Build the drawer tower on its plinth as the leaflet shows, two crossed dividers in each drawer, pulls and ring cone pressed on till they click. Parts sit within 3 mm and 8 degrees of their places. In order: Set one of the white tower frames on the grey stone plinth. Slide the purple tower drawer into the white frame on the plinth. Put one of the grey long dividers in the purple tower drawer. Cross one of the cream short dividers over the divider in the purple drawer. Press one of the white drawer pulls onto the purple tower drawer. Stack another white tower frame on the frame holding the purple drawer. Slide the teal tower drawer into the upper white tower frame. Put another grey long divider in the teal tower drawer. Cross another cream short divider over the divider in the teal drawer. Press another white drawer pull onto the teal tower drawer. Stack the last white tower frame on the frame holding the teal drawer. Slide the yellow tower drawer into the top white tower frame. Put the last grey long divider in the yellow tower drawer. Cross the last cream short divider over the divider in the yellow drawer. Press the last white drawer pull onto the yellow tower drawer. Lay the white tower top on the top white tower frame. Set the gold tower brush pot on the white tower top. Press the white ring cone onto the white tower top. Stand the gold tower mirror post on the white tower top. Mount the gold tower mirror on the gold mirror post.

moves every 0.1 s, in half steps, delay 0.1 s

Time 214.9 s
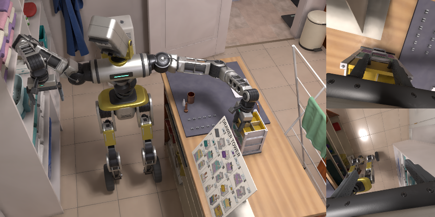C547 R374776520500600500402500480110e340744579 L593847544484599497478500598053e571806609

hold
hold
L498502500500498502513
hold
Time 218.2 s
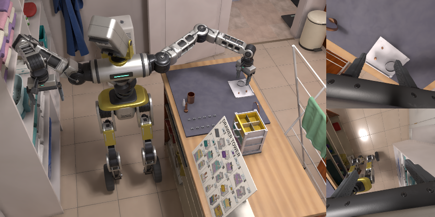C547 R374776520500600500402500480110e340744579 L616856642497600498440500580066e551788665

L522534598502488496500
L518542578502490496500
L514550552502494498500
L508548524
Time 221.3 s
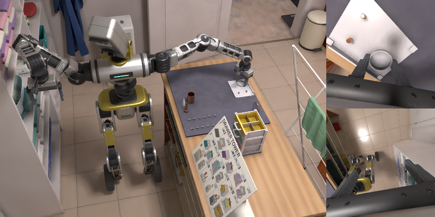C547 R374776520500600500402500480110e340744579 L621881662500600500434500575050e553802663

L498426500
L498404500
L500392496
L498392486
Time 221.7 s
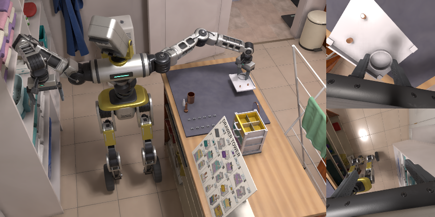C547 R374776520500600500402500480110e340744579 L621864662500600501434500575050e551795666

L496402462
L496416438
L494438416
L492460400
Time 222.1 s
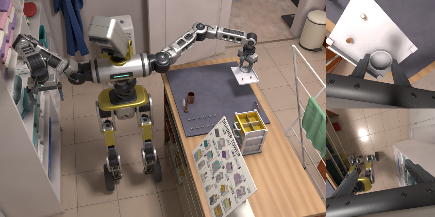C547 R374776520500600500402500480110e340744579 L620845653500600501434500575050e549786666

L492474392
L492480390498498500500
L492480390
L492480390
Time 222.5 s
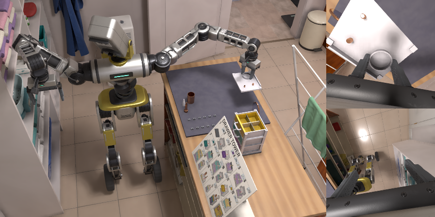C547 R374776520500600500402500480110e340744579 L618839630500600501433500574050e552782661

L492482390
L492482390500500500500
L490480390
L490480390
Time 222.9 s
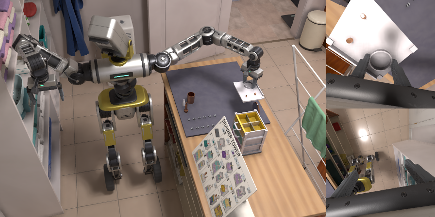C547 R374776520500600500402500480110e340744579 L616835606500600501433500574050e559783652

L492480390
L492482390
L492482390
L492482392
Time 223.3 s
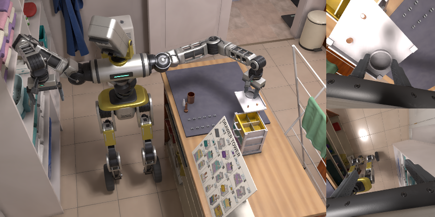C547 R374776520500600500402500480110e340744579 L614831583500600501433499574050e567789638

L494484408
L494488424498498500500
L494490436e504522430
L496506446500500498500e502506452
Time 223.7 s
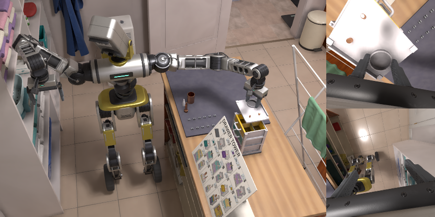C547 R374776520500600500402500480110e340744579 L613828564500600500432500574050e571801618

L498524458
L498536476
L500536492
L500522500
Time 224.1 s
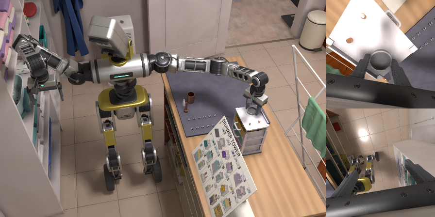C547 R374776520500600500402500480110e340744579 L612834557501600501432500574050e571803611

hold
hold
hold
L500500500
L500504500498500502500
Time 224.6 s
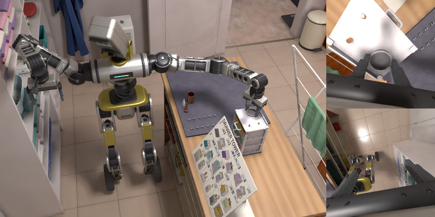C547 R374776520500600500402500480110e340744579 L612836557501600501433500574050e571803612

L498508500
L500508500
L498506500500502500500
L496506500
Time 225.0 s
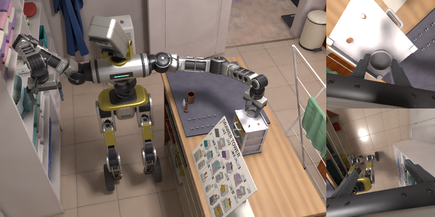C547 R374776520500600500402500480110e340744579 L612837557500600500433500574050e571804612

L496504500
L494504500
L496502502
L496500502
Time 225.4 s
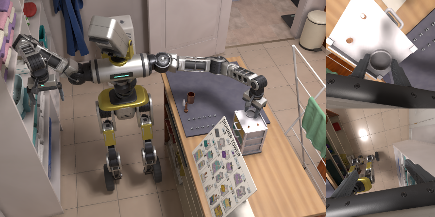C547 R374776520500600500402500480110e340744579 L612838557500600500433500574050e571804613

hold
hold
L500498500500500500500
hold
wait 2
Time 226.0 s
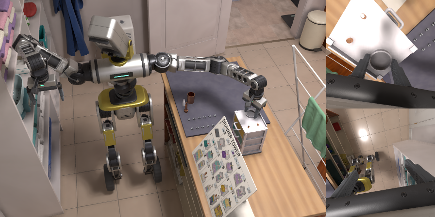C547 R374776520500600500402500480110e340744579 L612838557500600500433500574050e571804613

L500500500500500500512
hold
hold
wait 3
L498480502
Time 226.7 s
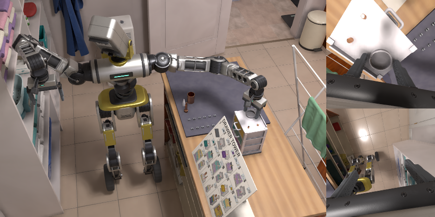C547 R374776520500600500402500480110e340744579 L612838557500600500433500574062e571804613

L498460504
L492444504498500502500
L482444508498502504500
L460460522494506506500
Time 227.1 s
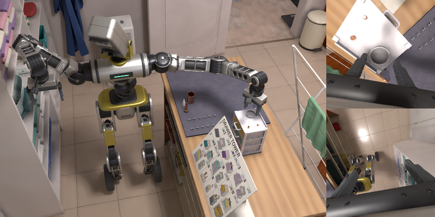C547 R374776520500600500402500480110e340744579 L611831558500600499433500574062e571803612

L436482538492508510500
L416494548490510512500
L404498552488510514500e477444618
L398500554488510518500
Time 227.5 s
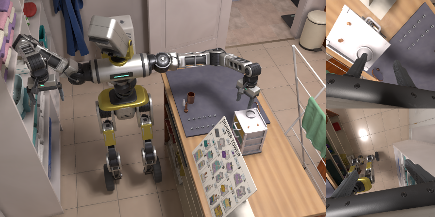C547 R374776520500600500402500480110e340744579 L599826565494600494437501578062e570796627

L398500554488510520500
L398500554488512518500
L398500554488512518500
L400498554490512518500
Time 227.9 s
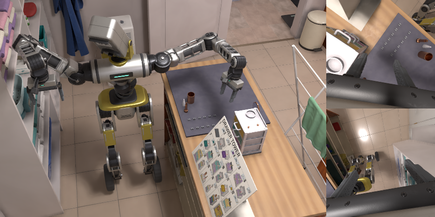C547 R374776520500600500402500480110e340744579 L578825576482598487443501582062e562787649

L402498554490512520500
L404498552490510518500
L410502550492510518500
L430518538494508514500
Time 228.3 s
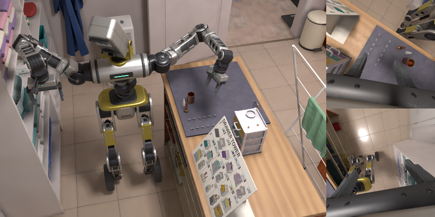C547 R374776520500600500402500480110e340744579 L557825587470593482450501587062e550786665

L454534524496506510500
L478540510
L494536504
L498522502
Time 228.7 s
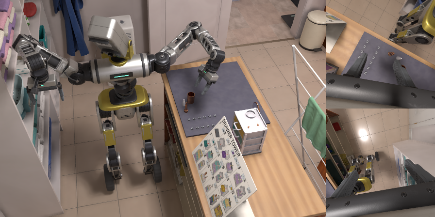C547 R374776520500600500402500480110e340744579 L547831593462591480454500589062e543787672

L500508500
hold
hold
B499500500
B491500500
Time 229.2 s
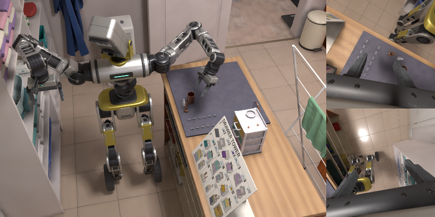C547 R374776520500600500402500480110e340744579 L547834593462590481454500589062e543788672

B477500500
B461500500
B450500499
B446500499
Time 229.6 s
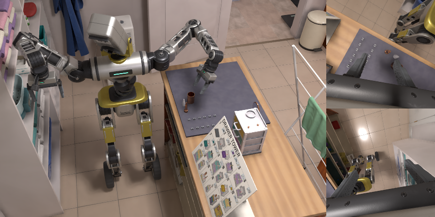C547 R372776528500600500402500480110e338744588 L545834601462591481454499589062e541788680

B449500500
B458500500
B473500500
hold
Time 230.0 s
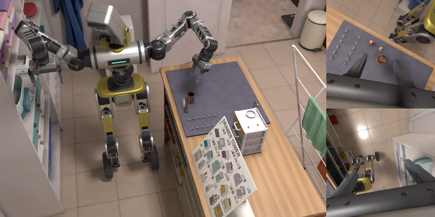C547 R367776550500600500402500480110e334744609 L541834623462590481454500589062e537788701

hold
hold
hold
hold
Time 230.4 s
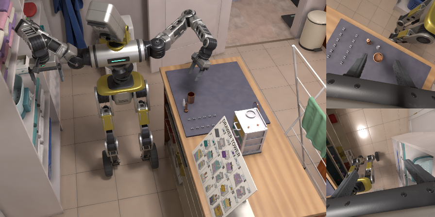C547 R367776551500600500402500480110e333744611 L540834625462590481454500589062e537788703

hold
hold
L500516500
L498534502
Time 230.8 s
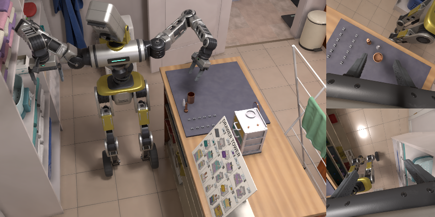C547 R367776552500600500402500480110e333744611 L540834625462590481454500589062e537788703

L498556502
L498570500
L498574500
L498570500
